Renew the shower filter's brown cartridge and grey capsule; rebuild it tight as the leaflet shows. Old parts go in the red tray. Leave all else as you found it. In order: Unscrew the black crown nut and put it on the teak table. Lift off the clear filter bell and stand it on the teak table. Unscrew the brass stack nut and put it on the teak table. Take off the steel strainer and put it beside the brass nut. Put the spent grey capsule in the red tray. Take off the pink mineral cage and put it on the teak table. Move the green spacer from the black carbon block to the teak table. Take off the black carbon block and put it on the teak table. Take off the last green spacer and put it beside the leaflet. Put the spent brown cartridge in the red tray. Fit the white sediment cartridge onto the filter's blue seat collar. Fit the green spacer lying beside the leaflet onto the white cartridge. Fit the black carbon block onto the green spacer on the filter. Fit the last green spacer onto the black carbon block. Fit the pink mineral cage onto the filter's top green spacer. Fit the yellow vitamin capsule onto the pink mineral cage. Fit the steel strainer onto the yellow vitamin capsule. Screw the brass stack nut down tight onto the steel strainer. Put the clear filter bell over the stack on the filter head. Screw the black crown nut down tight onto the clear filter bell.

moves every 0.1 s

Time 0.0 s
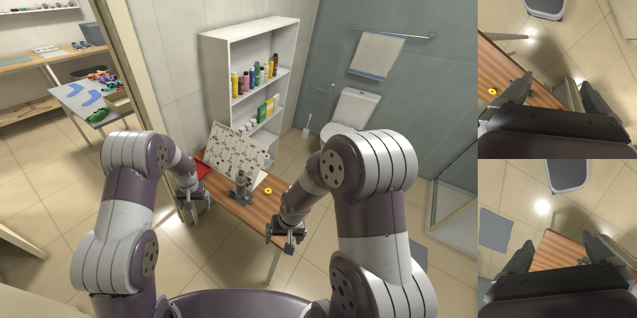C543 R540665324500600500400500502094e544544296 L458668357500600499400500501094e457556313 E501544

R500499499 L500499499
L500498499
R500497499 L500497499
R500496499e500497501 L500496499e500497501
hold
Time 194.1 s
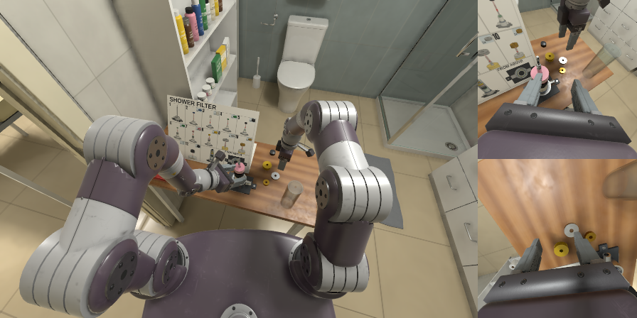C556 R550682373500600500462500407064e550574326 L504659339565562544556501417058e462556295 E500556

R463509518501489501500 L535516463500519500500
R471514514501492501500 L533520462500518499500
R483515508 L530523464499519499500
R493512503501498500500 L528524467499519500500
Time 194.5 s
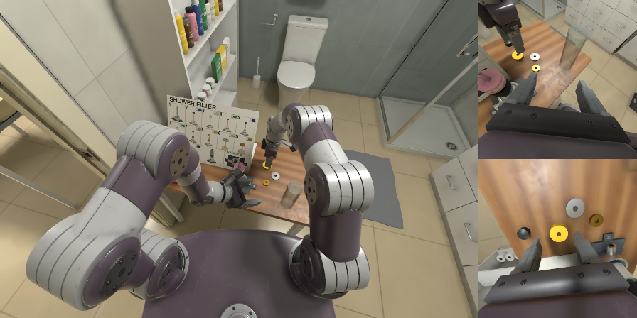C556 R537687379500600500474500403064e543581330 L518667324574562525532500405078e470563297 E500556

R498507500 L527525469500518500500
Re500502502 L525524471500517499500e518525505
L518519478500513499500
L510512485500508500500
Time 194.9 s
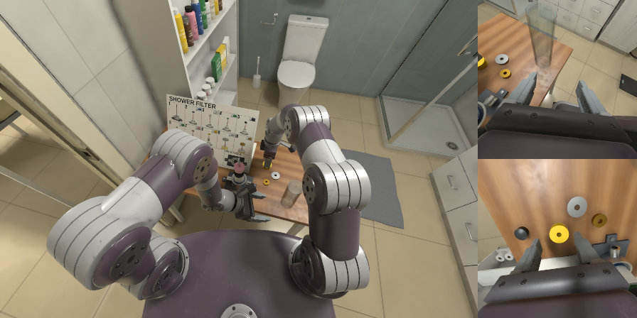C556 R536688379500600501475501403064e542581331 L528676313578562508510500400078e477571300 E500556

L505505492
hold
hold
R500499499
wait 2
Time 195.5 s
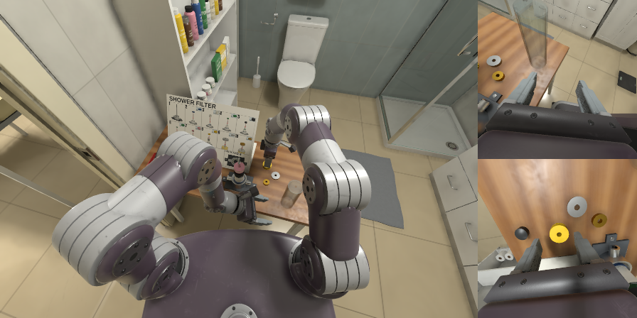C556 R536688379500600501475501403064e542581331 L529677311579562505507500400078e479573300 E500556

R500504499
R499510498
R499518498
R499522498
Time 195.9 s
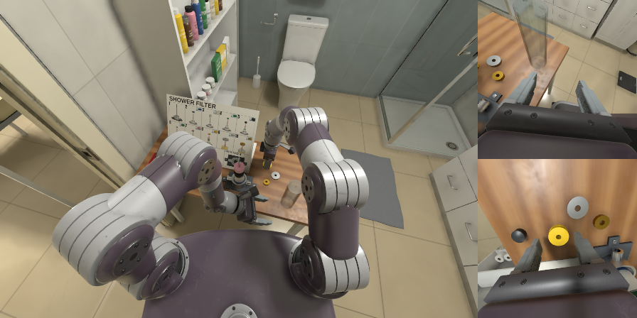C556 R536692379500600500475500403064e542585332 L529677311578562505507500400078e479573300 E500556

R499520498
R499513498
R500506499
hold
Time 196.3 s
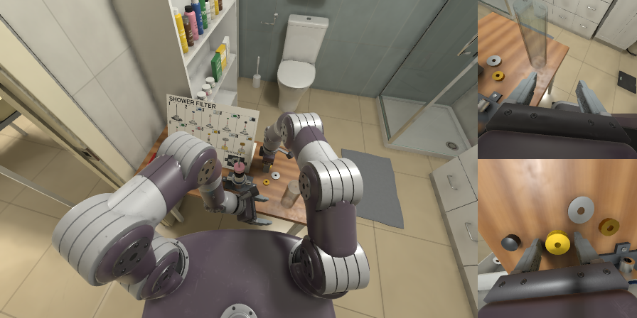C556 R536699378500600500475500403064e541590333 L529677311578562505507500400078e479573300 E500556

hold
hold
hold
R500499499500500500460
R500499499500500500460
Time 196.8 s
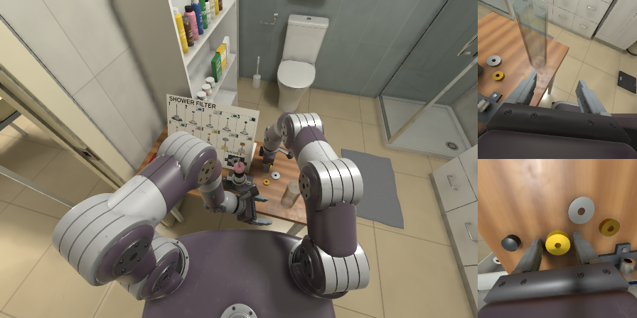C556 R536699378500600501475501403046e542590333 L529677311579562505507500400078e479573300 E500556

R499499499500500500460
R499499499500500500490
R500496500500500500490
R500489500500500500490
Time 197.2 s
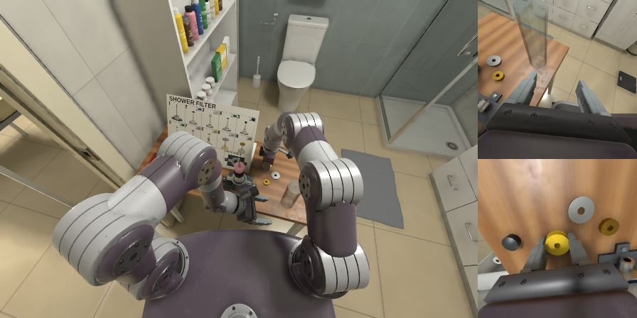C556 R536698378500600500475500403042e542589333 L529677311579562505507500400078e479573300 E500556

R499477497
R497464494500498500500
R494456487500489500500
R490454478499477500500
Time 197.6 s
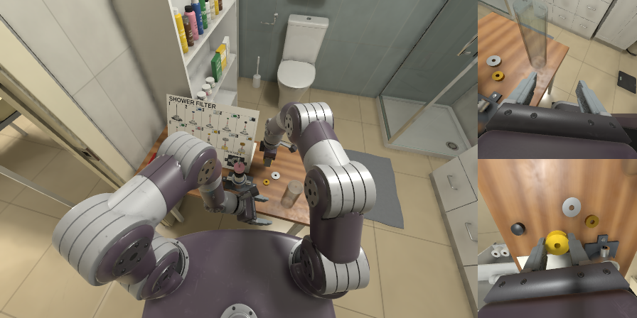C556 R535683375500600502486502401042e541577328 L529677311579562505506500400078e479573300 E500556

R485454474499470500500
R481454474499469500500
R480458478499465499500
R481464484499456499500
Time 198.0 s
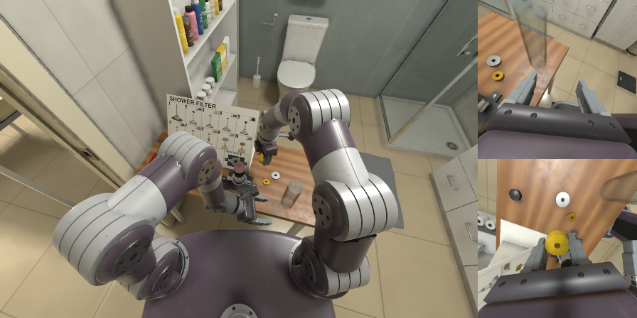C556 R527665365500600501536501407042e538561317 L529677312579562505506500400078e479573300 E500556

R481469490499450500500
R480470493499449500500
R479470494499449500500 L500499499
R478470494499449499500
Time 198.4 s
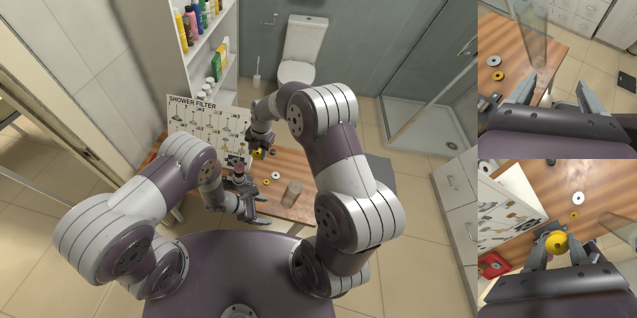C556 R520654362500600501585501448042e535554310 L529677312579562505507500400078e479573300 E500556

R478472494499449499500
R479476494499450500500
R477481491500462501500
R470485485500481501500
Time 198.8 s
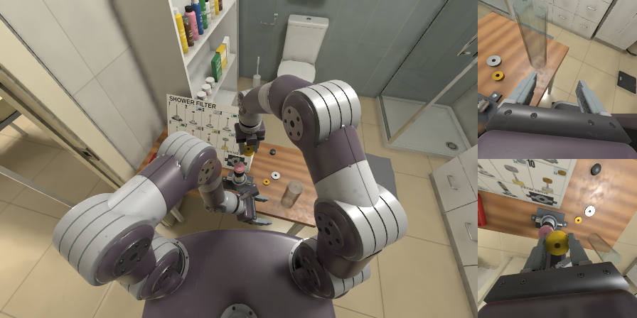C556 R509643358500600501598500517042e532550305 L529677311579562505507500400078e479573300 E500556

R471493483
R482503488
R492509494
R498510497
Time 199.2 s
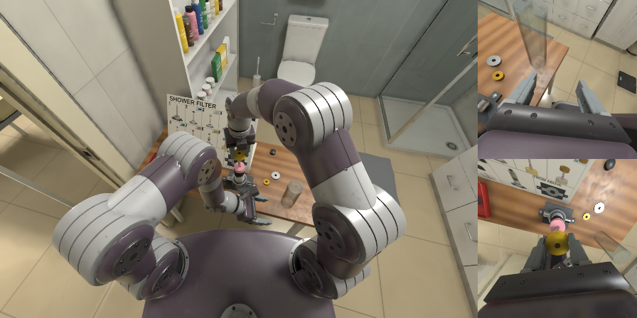C556 R502644354500600500598500519042e529549303 L530677312579562505507500400078e479573300 E500556

R500507499
hold
hold
hold
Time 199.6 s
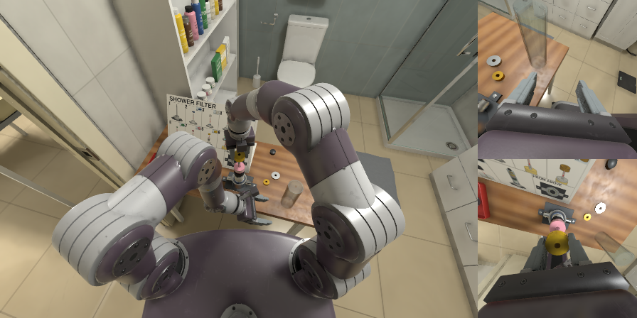C556 R502646354499600500598500519042e529550304 L530677312579562505507500400078e479573300 E500556

hold
hold
R500501499
R500504500
R500505500
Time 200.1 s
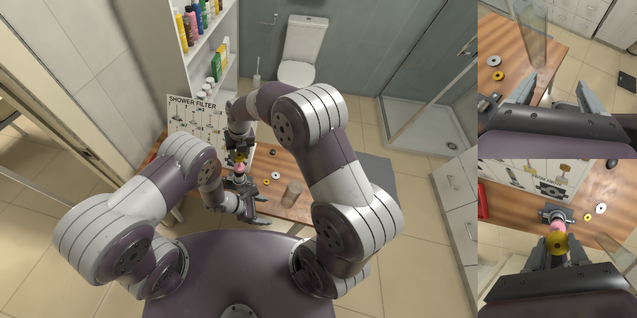C556 R502647354500600500598500519042e528551305 L530677312579562505507500400078e479573300 E500556

R500504499
R500504499
R500504499
R500504499
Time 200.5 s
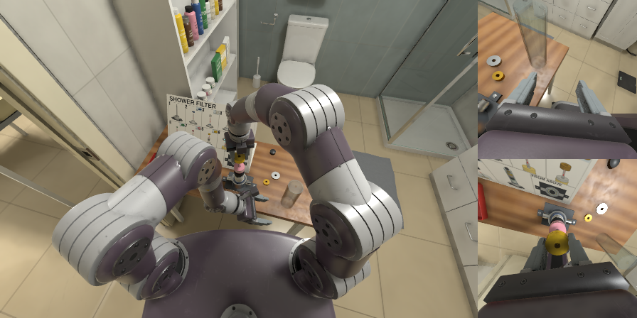C556 R502649355500600500598500519042e528552305 L530677312579562505507500400078e479573300 E500556

R500505498
R500505498
R500504499
R500504499
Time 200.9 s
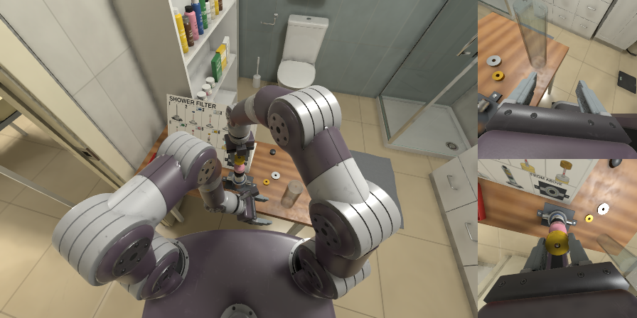C556 R502652355500600500598500519042e527553306 L530677312579562505507500400078e479573300 E500556

R500505499
R500505499
R500504499
R500504499
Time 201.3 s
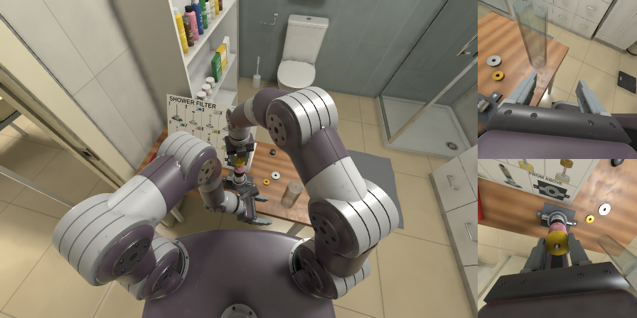C556 R502654354500600500598500519042e527554307 L530677312579562505507500400078e479573300 E500556

R500504499
R500504499
R500504498
R500504498
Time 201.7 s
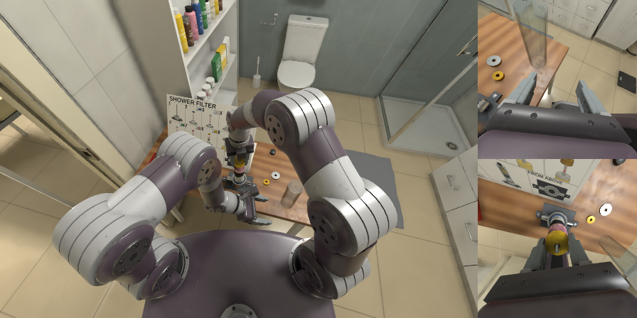C556 R502656354500600500598500519042e527555308 L530677312579562505507500400078e479573300 E500556

R500505499
R500505499
R500504499
R500504499
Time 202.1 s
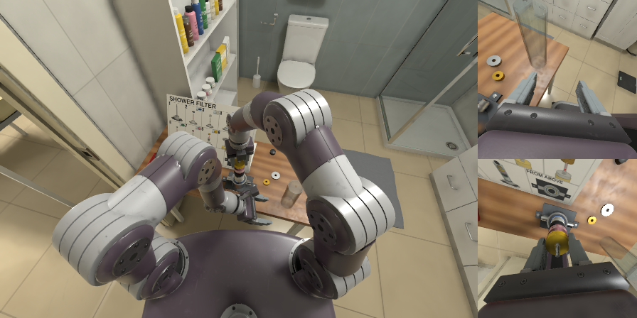C556 R502659354500600500598500519042e526556309 L530677312579562505507500400078e479573300 E500556

R500504499
R500505499
R500505499
R500504499
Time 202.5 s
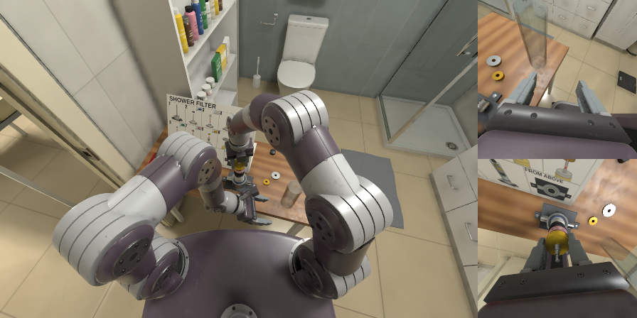C556 R502661355500600500598500519042e526557310 L530677312579562505507500400078e479573300 E500556

R500504499
hold
hold
hold
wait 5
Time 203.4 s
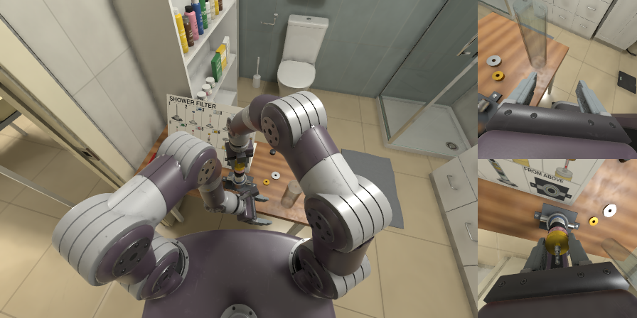C556 R502662355500600500598500519042e525558310 L530677312579562505507500400078e479573300 E500556

R500499499500500500516
hold
hold
hold
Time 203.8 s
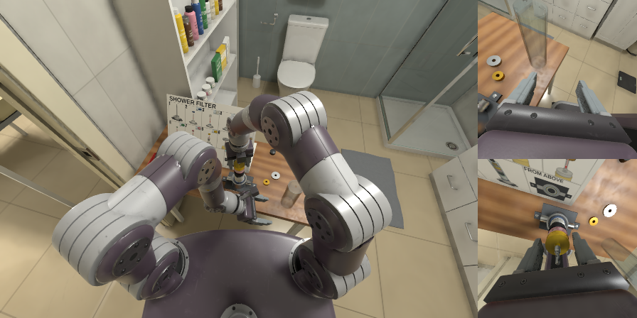C556 R502662355500600500598500519058e525558310 L530677312579562505507500400078e479573300 E500556

R501497499
R501490499
R500480499
R499466499
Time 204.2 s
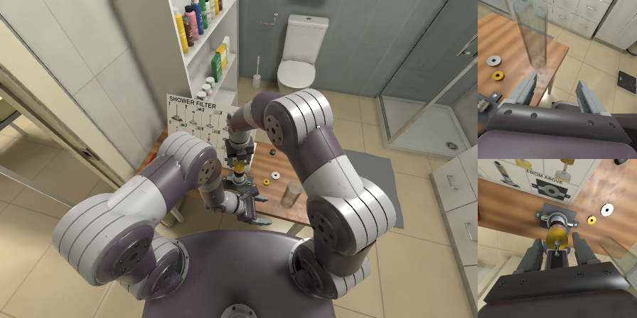C556 R502658354499600500598501519058e526556308 L530677311579562505507500400078e479573300 E500556

R504461500500502500500
R517469503500505499500
R531485506500509499500
R542503509499514500500
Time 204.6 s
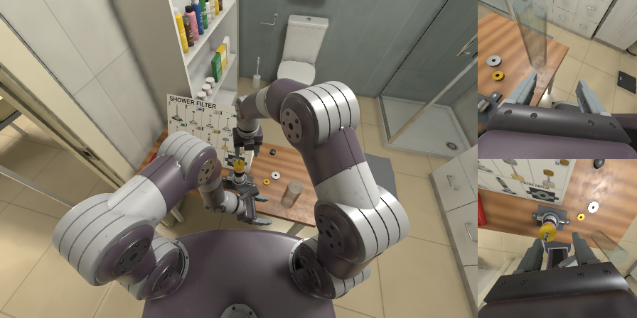C556 R511646357500600501600500509058e532549305 L530677312579562505507500400078e479573300 E500556

R548517510499516500500
R549525509500517499500
R547529508501516499503
R542534507501514499500
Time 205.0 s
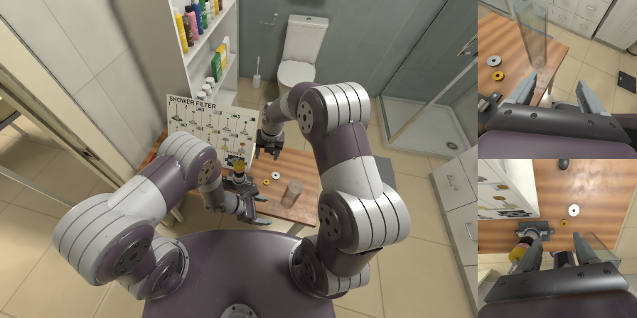C556 R531657361499600500599501485061e540553310 L529677312579562505507500400078e479573300 E500556

R536540506500511499500
R530546505500509500500
R524549503501507500500
R517548502501505499500
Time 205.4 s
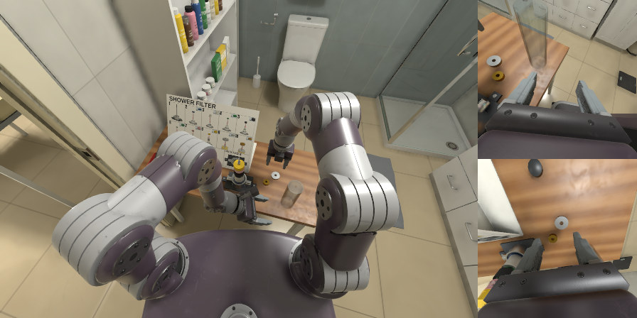C556 R543677364499600499596501473061e546564320 L529677311578562505507500400078e478573300 E500556

R511541500501504499500
R506529500
R502517499
R500507499
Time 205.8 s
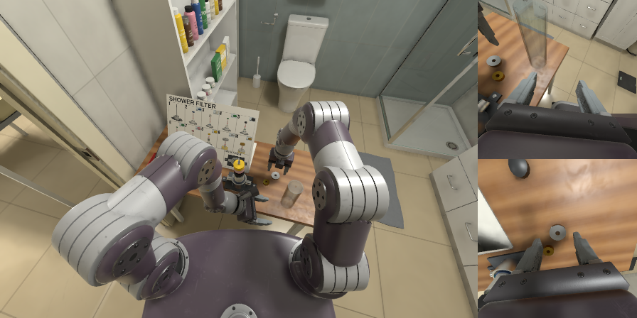C556 R545688364500600500595500470061e547574325 L529677311578562505507500400078e478573300 E500556

hold
hold
R500505499
R500511499
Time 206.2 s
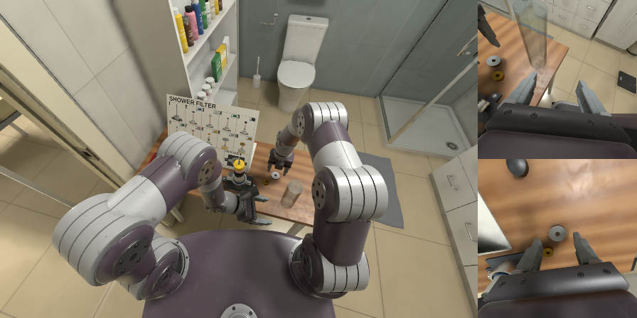C556 R545690364500600500595500470061e547575326 L529677311579562505507500400078e479573300 E500556

R500518499
R500522499
R499520499
R499513499
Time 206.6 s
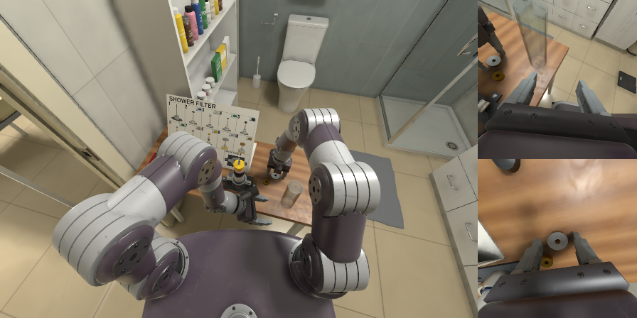C556 R545699364500600500595500470061e547582329 L529677311578562505507500400078e478573300 E500556

R500506498
R500501499
hold
hold
R500499499500500500460
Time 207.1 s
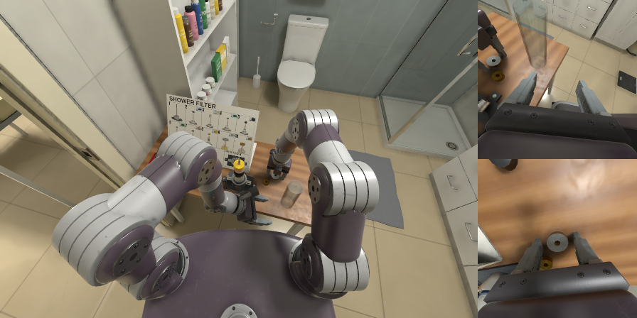C556 R545700364500600500595500470061e547583329 L529677311578562505507500400078e479573300 E500556

R500499499500500500460
R499499499500500500460
R499499499500500500490
R500496500500500500490
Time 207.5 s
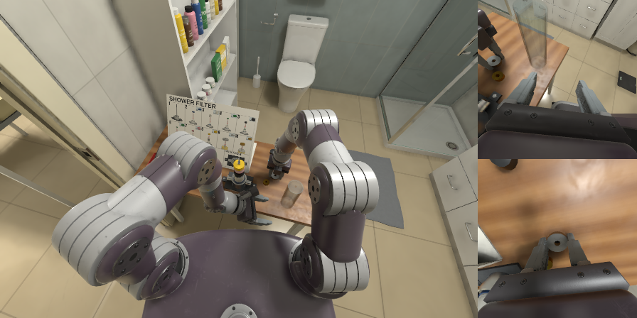C556 R545700364500600500595500470039e547583329 L529677311578562505507500400078e479573300 E500556

R500490500500500500490
R498480499
R495468498
R490459497500497500500
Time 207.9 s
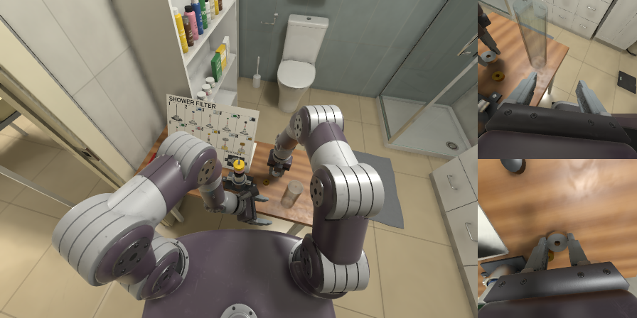C556 R544692364500600500595500470039e546576326 L529677311579562505507500400078e478573300 E500556

R482456496500492500500
R475456494499488500500
R471457493499487500500
R469458493499487500500
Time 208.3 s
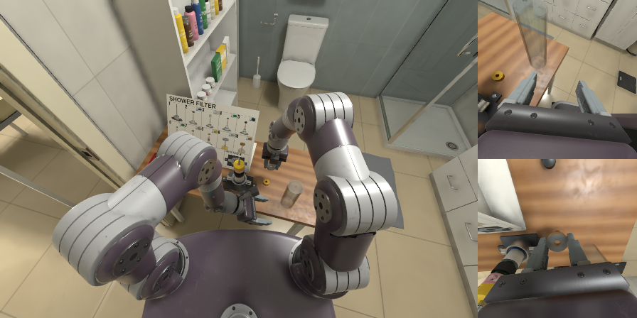C556 R535673362500600501599500485039e541563318 L529677311579562505507500400078e479573300 E500556

R469458493499487500500
R469458492499487500500
R469458492499487500500
R468459493499487500500
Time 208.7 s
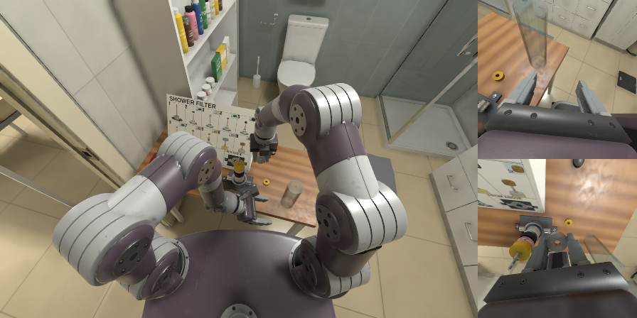C556 R522655359500600501600500504039e536553309 L530677311579562505507500400078e479573300 E500556

R466461492499486500500
R464470492499489501500
R462482491
R469495492
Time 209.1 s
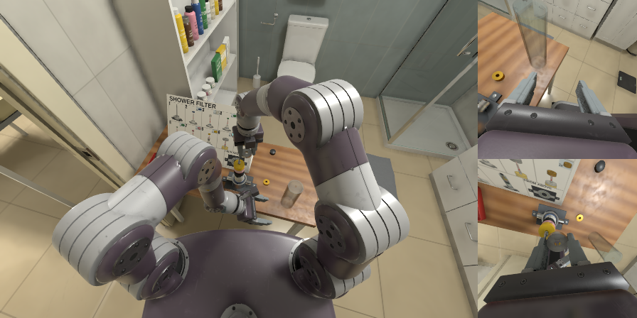C556 R507643355500600500598500518039e531548303 L530677312579562505507500400078e479573300 E500556

R482504495500499500500
R493509498
R498509499
R500506499
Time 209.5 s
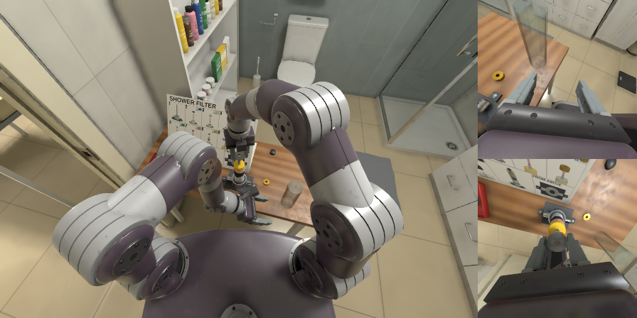C556 R502646354500600500598500519039e528550304 L530677312579562505507500400078e479573300 E500556

hold
hold
hold
hold
R500500499
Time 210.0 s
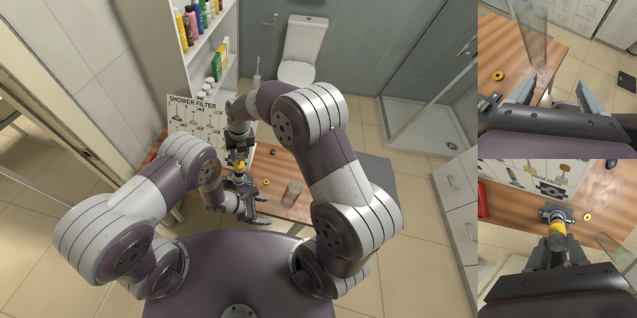C556 R502646354500600500598500519039e528550304 L530677312579562505507500400078e479573300 E500556

R500502499
R499504499
R499504499
R500504498
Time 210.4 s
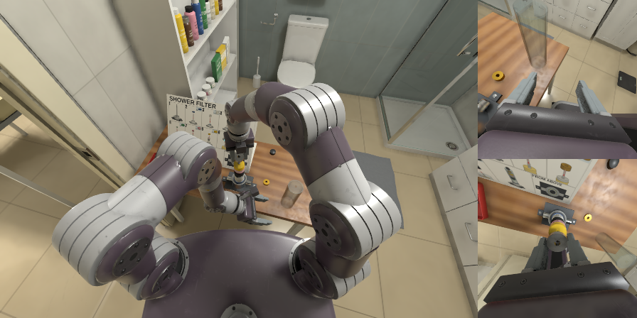C556 R502648354500600500598500519039e528551305 L530677312579562505507500400078e479573300 E500556

R501505498
R501505499
R500504499
R500504499
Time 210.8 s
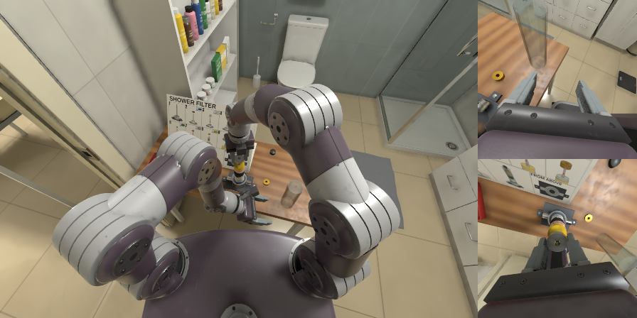C556 R502650354500600500598500519039e527552306 L530677312579562505507500400078e479573300 E500556

R500505499
R500505499
R500504499
R500504498
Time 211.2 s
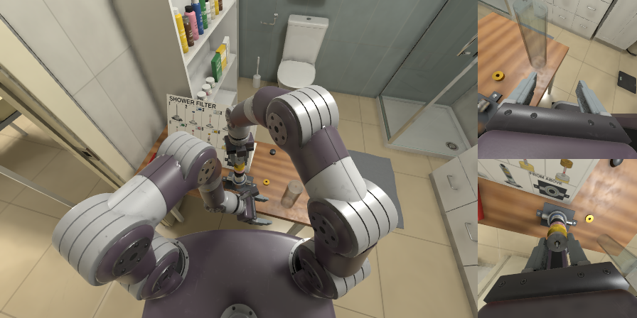C556 R502653354500600500598500519039e527553307 L530677312579562505507500400078e479573300 E500556

R500504498
R500504499
R500505499
R500505499
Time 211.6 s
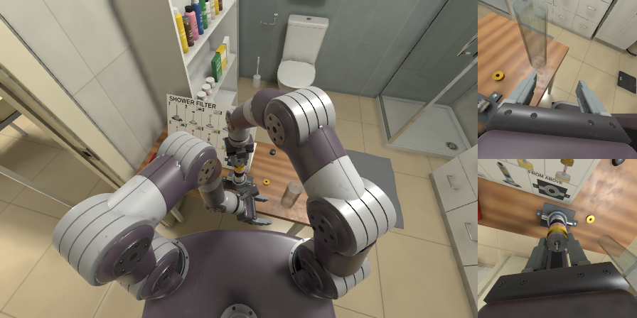C556 R502656354500600500598500519039e526554308 L530677312579562505507500400078e479573300 E500556

R500504499
R500504499
R500504498
R500504498
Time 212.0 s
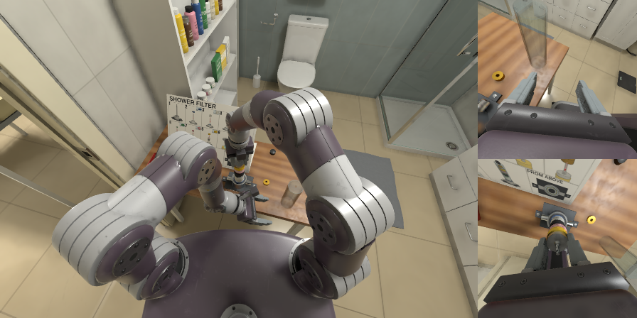C556 R502658354500600500598500519039e526555308 L530677311579562505507500400078e479573300 E500556

hold
R500501499
hold
R500499499
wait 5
R500499499500500500515
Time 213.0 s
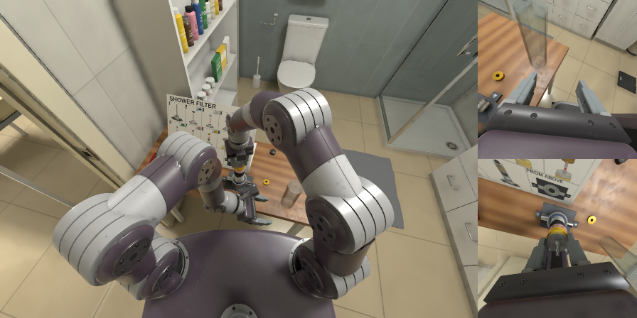C556 R502658354500600500598500519039e526556309 L530677312579562505507500400078e479573300 E500556

hold
hold
hold
hold
R501495499
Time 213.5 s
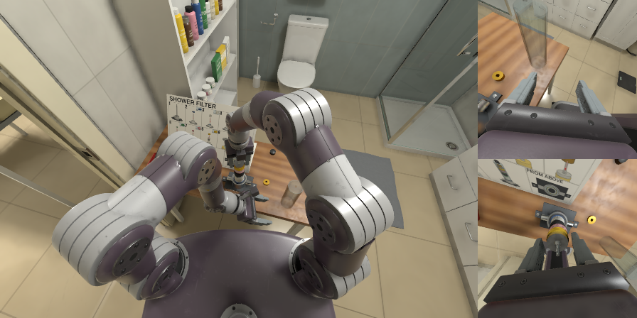C556 R502658354500600500598500519054e526556309 L530677312579562505507500400078e479573300 E500556

R501490499
R500479499
R500468500
R509468494500503500500
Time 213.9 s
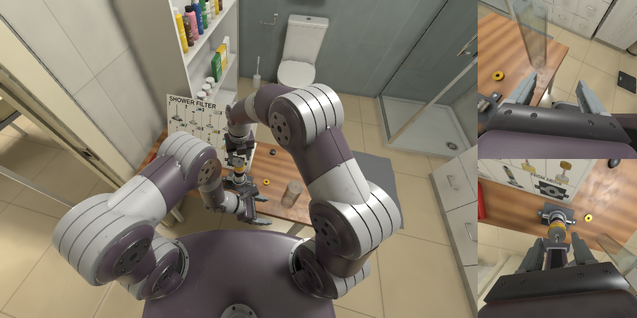C556 R502648354500600500598500519054e528551305 L530677311579562505507500400078e479573300 E500556

R521477486500507500500
R532495482500511500500
R537513483500512500496
R536527490499511500500
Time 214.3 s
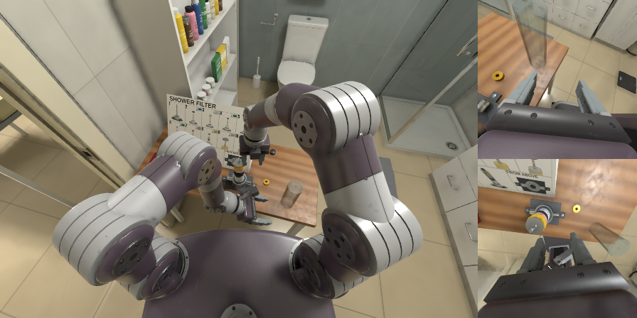C556 R516649348499600501600501503050e534546300 L529677312579562505507500400078e478573301 E500556

R531536498499510499500
R526541505500509499500
R523543509500508499500
R521543511501507500500
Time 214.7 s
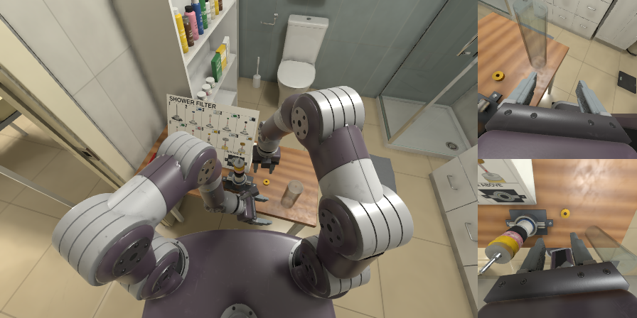C556 R527667351500600499600500491050e537554309 L529677312579562505507500400078e479573300 E500556

R519544511501507500500
R516542508501506500500
R512539506501504499500
R507530503
